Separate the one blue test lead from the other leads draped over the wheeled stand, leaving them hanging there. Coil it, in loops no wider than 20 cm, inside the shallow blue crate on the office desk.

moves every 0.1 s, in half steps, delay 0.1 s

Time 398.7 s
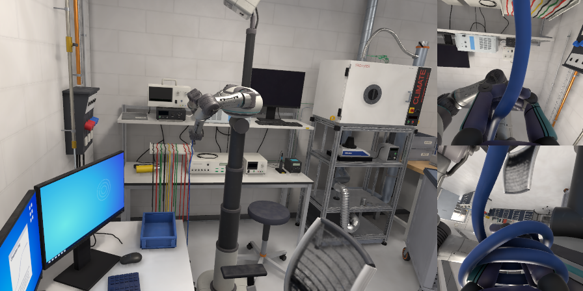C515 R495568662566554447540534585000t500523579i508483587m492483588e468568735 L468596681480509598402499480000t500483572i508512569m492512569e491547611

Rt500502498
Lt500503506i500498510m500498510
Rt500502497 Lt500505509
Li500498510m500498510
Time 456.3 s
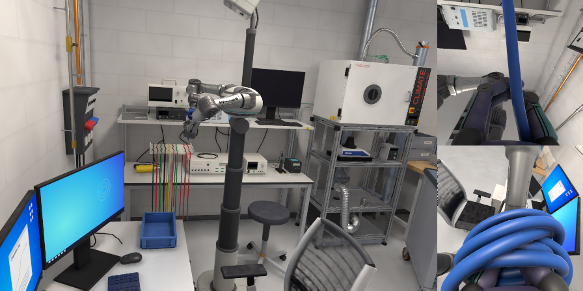C515 R470574655507554416413462468000t500524579i508474579m492476581e463536744 L459585685480487597402500480000t500487581i508509583m492509583e490550613

R448502490508532546500 L500500502498500500500
R440502494516538552500 L500502500494500500500
R436502500526538552500 L502502498490500498500t500502502
R436506508538536548500 L502502498486500496500
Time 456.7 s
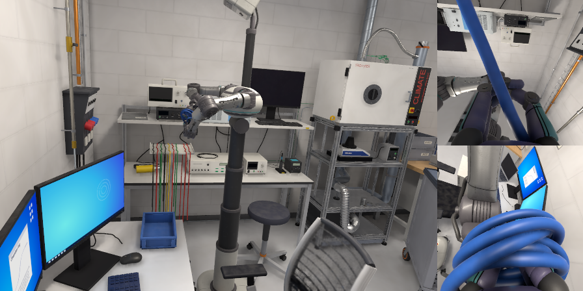C515 R458575653469557424425436483000t500524579i508474579m492476582e462542741 L459586685480490598402499480000t500487581i508509583m492509583e490549613

R438510518546534540500 L502502500484498496500
R440512530554532532500 L502504500480498498500t500502503
R442514542562530524500t500501497e506466456 L502504498478500496500
R444512554566526512500 L502504498478500494500
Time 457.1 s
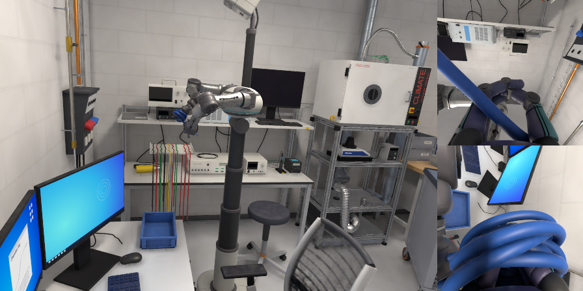C515 R444577658436565459440425474000t500524579i508474579m492475581e462535730 L459587685480504598402500480000t500488581i508509583m492509583e490545612

R450512566568524500500 L502504498476498496500
R462510572566522490500 L504504496478498496500
R476506570558518482500t500501498 L504504498480498496500t500502501
R488504560544512480500 L502502498486498498500
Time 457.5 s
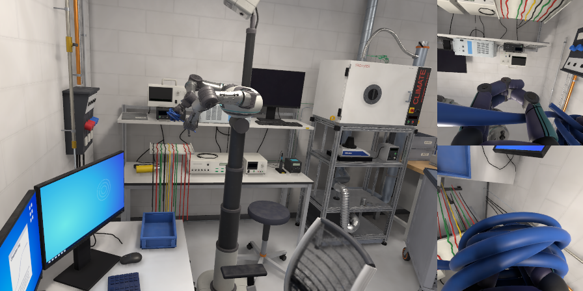C515 R435580673434575505432444452000t500524579i508474580m492476582e464529723 L459588685481521596402500480000t500488581i508509583m492509583e489538613

R496502542528506484500i500501501 L502502498492500500500t500502501
R500500524514504490500m500498497 L502500498494500500500
R500500510506502494500
L500500500
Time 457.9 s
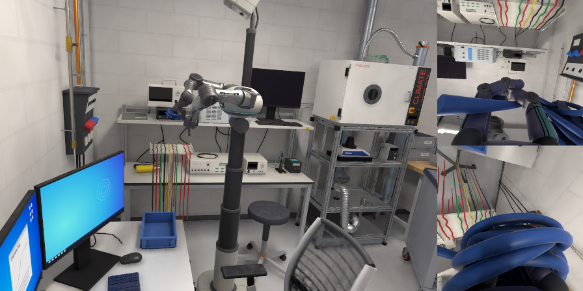C515 R434580681442579522425460448000t500524579i508475580m492476583e464527723 L459588684481527594402500480000t500488581i508509583m492509583e489536613

Lt500502502
R502498500
R504498506506500498500 Lt500502503
R508496516512502492500
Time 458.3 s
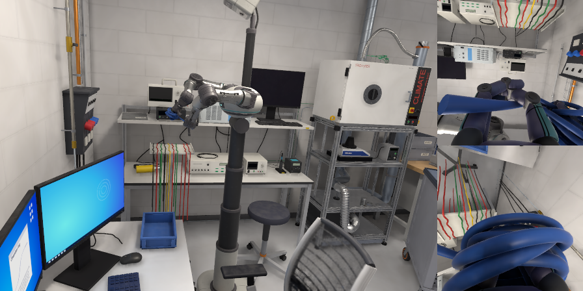C515 R434580681443579524424462447000t500525579i508475580m492476583e464527723 L459589684481527594402500480000t500488581i508509583m492509583e489536613

R514498534520506482500 L502498500498500500500
R524502556530510468500e496506518 L502500498494500498500
R536506568532510458500e494510524 L500502498490500498500
R552506570530510450500e498498528 L500502500486500498500t500502502
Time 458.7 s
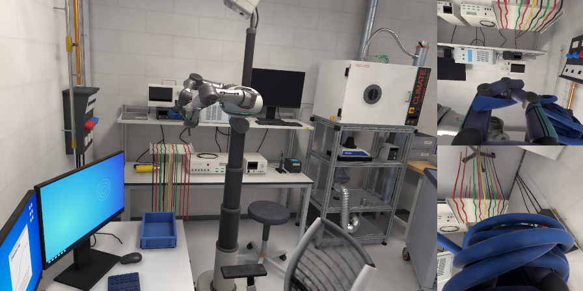C515 R438580691459582539417484447000t500525579i508475581m492477583e464527725 L459589684481530593402500480000t500487581i508509583m492509584e489535613

R566504562524510444500e502484522 L502502498488500498500t500502501
R580500548516510440500i500500499m500497495e504478518 L502500498494500498500
R588496532508510440500e502488518
R590494514500512440500e502492514 Lt500502502
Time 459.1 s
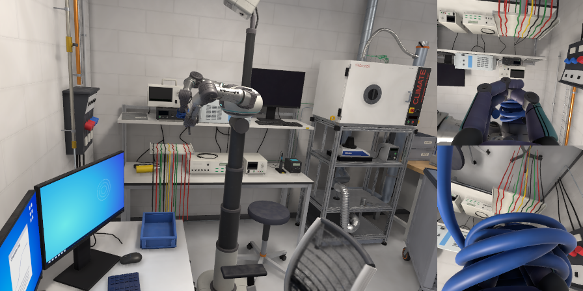C515 R456581704503584554417533454000t500525578i508476581m492477584e464525732 L460589684481537591402500480000t500487580i508509583m492509583e489532615

R586492498492512442500e500500510 L500498500504500500500
R578490482486512444500 L500498500506500502500
R560490476484510454500 L500498502506500502500t500502502
R538492480486508470500i500500501m500497496 L500498502506500500500t500502503
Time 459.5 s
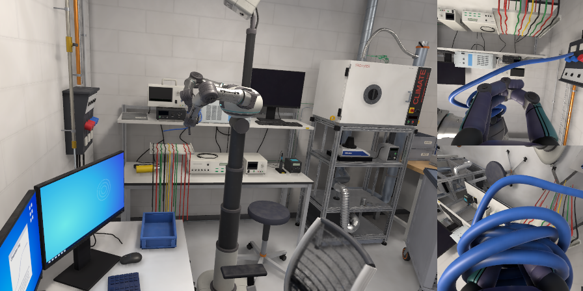C515 R474579701541579545433559456000t500525579i508475580m492477583e463526734 L459589684481534592402500480000t500487581i508509583m492509583e489533614

R520496488490506484500 L500500500504500500500
R508498496
R502498498498502498500i500500499
hold
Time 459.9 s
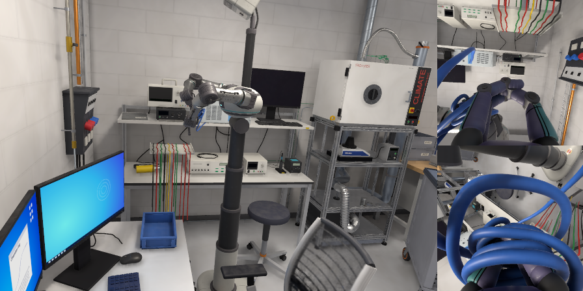C515 R476579700547578541436562455000t500525578i508475581m492477583e463528735 L459589684481532593402500480000t500487582i508509583m492509583e489534614

Rt500500499i500501500 Lt500502502
Ri500501501 Lt500502501
Ri500501502
hold
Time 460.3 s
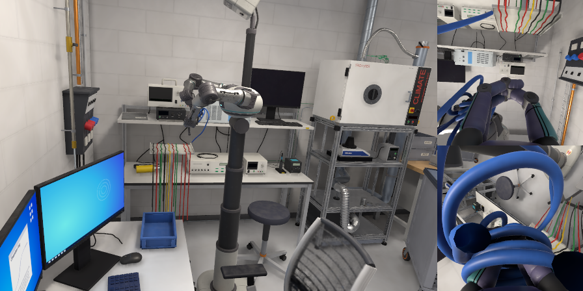C515 R476579699548578540436562455000t500525578i508475580m492476583e463528735 L459589684481532593402500480000t500487581i508509583m492509583e489534614

hold
Ri500501501 Lt500502502
hold
hold
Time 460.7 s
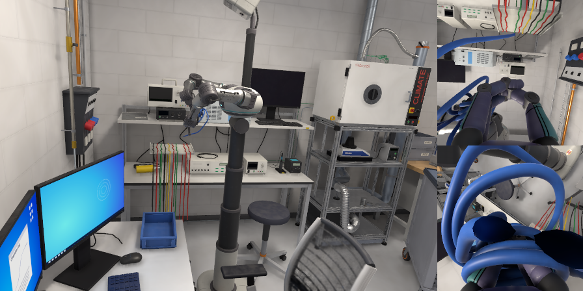C515 R476579699548578540436562455000t500525578i508475580m492476583e463528735 L459589684481532593402500480000t500487581i508509583m492509583e489534614

Lt500502503
hold
hold
hold
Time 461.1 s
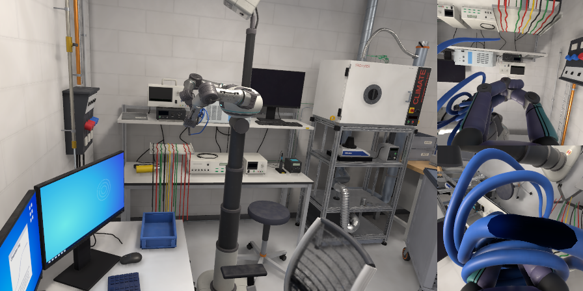C515 R476579699548578540436562455000t500525578i508475580m492476583e463528735 L459589684481532593402500480000t500487582i508509583m492509583e489534614

hold
Rm500498497 Lt500502502
Lt500502501
hold
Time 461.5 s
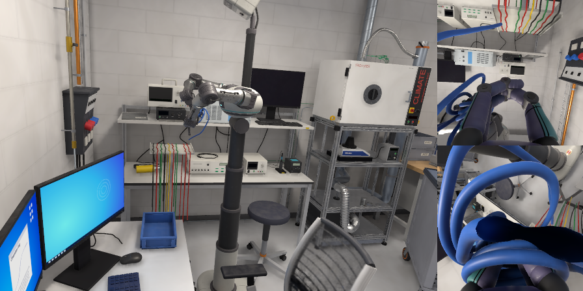C515 R476579699548578540436562455000t500525578i508475580m492476583e463528735 L459589684481532593402500480000t500487581i508509583m492509583e489534614

hold
hold
Lt500502502
hold
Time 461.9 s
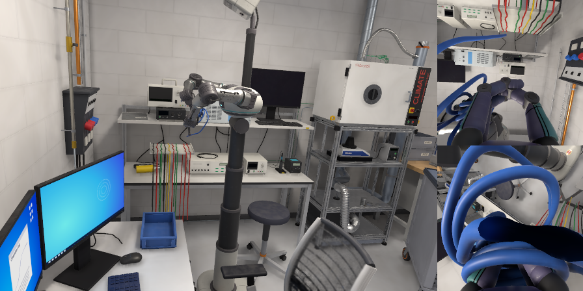C515 R476579699548578540436562455000t500525578i508475580m492476583e463528735 L459589684481532593402500480000t500487581i508509583m492509583e489534614

hold
Lt500502503
hold
hold
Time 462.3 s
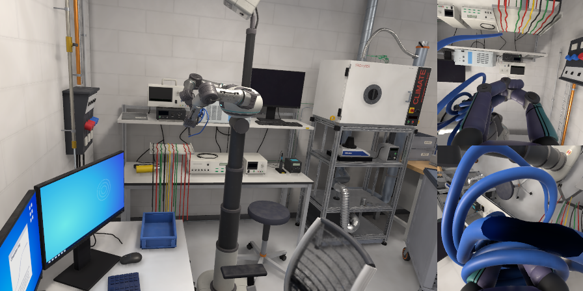C515 R476579699548578540436562455000t500525578i508475580m492476583e463528735 L459589684481532593402500480000t500487581i508509583m492509583e489534614

hold
hold
Lt500502502
Lt500502501
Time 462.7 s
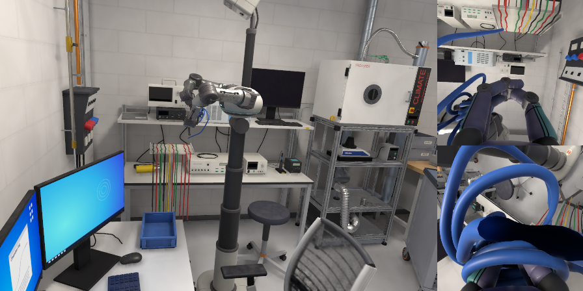C515 R476579699548578540436562455000t500525578i508475580m492476583e463528735 L459589684481532593402500480000t500487581i508509583m492509583e489534614

hold
hold
hold
Lt500502502
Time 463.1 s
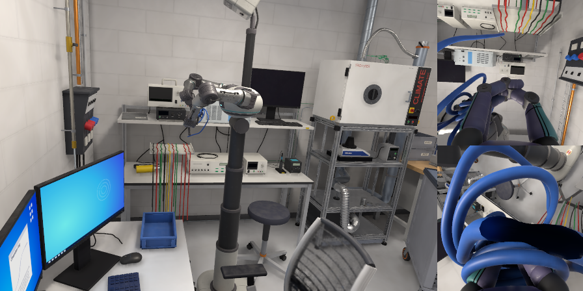C515 R476579699548578540436562455000t500525578i508475580m492476583e463528735 L459589684481532593402500480000t500487581i508509583m492509583e489534614

hold
hold
Lt500502503
hold
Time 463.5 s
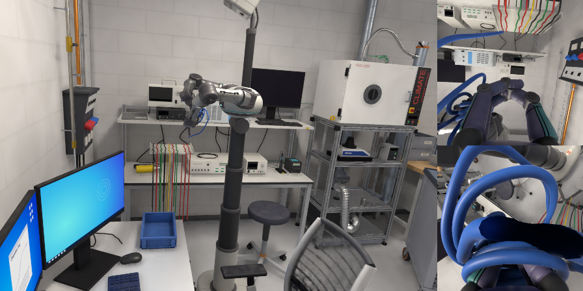C515 R476579699548578540436562455000t500525578i508475580m492476583e463528735 L459589684481532593402500480000t500487581i508509583m492509583e489534614

hold
hold
hold
Lt500502502
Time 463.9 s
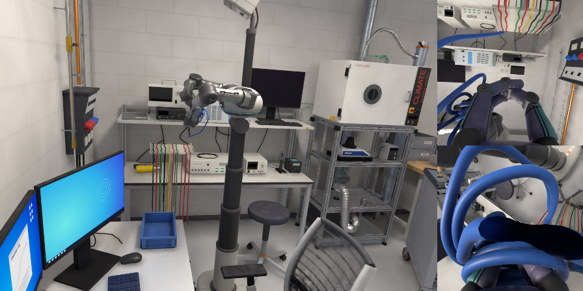C515 R476579699548578540436562455000t500525579i508475580m492476583e463528735 L459589684481532593402500480000t500487581i508509583m492509583e489534614

Lt500502501
hold
hold
hold
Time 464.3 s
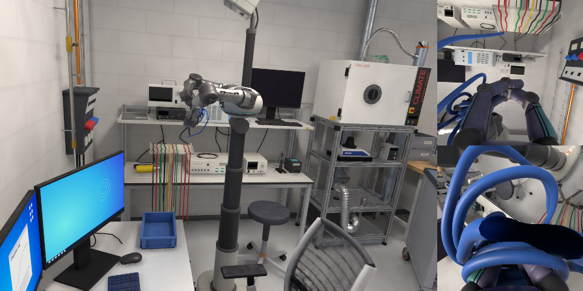C515 R476579699548578540436562455000t500525578i508475580m492476583e463528735 L459589684481532593402500480000t500487581i508509583m492509583e489534614

Lt500502502
hold
hold
Lt500502503
L502498496t500520515i500484513m500485513
